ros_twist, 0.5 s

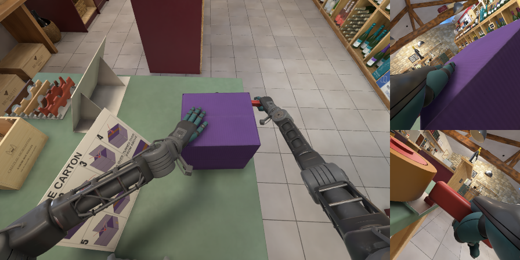R 645 -625 -19, 42 -14 -90, 86 -26 44, 0, tips 28 77 88, 21 101 125, 6 31 74, -8 22 82. L 524 -159 183, 25 -30 -92, -60 70 -40, 29, tips 52 -105 74, 27 -144 96, 4 -154 101, -18 -145 97. Base. Head -25 58. Camera 223 -29 755, 48 -22 -85, -42 -91 0

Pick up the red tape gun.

right_twist: {linear: {x: 0.002, y: 0.001, z: 0.003}, angular: {x: 0.01, y: 0.01, z: 0.00}}
right_gripper: {position: 0.000}
right_thumb: {thumb_x: 0.000, thumb_y: 0.000, thumb_z: 0.000}
right_index: {index_x: 0.000, index_y: -0.001, index_z: 0.000}
right_middle: {middle_x: 0.000, middle_y: 0.008, middle_z: 0.002}
right_ring: {ring_x: 0.000, ring_y: 0.000, ring_z: -0.010}
left_twist: {linear: {x: 0.000, y: 0.000, z: 0.000}, angular: {x: 0.00, y: 0.00, z: 0.00}}
left_gripper: {position: 0.013}
left_thumb: {thumb_x: 0.000, thumb_y: 0.000, thumb_z: 0.000}
left_index: {index_x: 0.002, index_y: 0.000, index_z: -0.001}
left_middle: {middle_x: 0.000, middle_y: 0.000, middle_z: 0.000}
left_ring: {ring_x: 0.000, ring_y: 0.002, ring_z: 0.001}
cmd_vel: {linear: {x: 0.000, y: 0.000}, angular: {z: 0.000}}
head: {pan: 0.00, tilt: 0.00}
